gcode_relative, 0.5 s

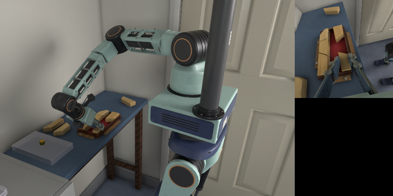R 442 33 46, 9 -67 -73, -99 -14 0, 28. Base. Camera -212 723 625, 44 -79 -42, -87 -50 2

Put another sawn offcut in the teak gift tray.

G91 G1 X0.7 Y-0.4 Z-0.9 A0.0 B0.0 C0.0 S39.5
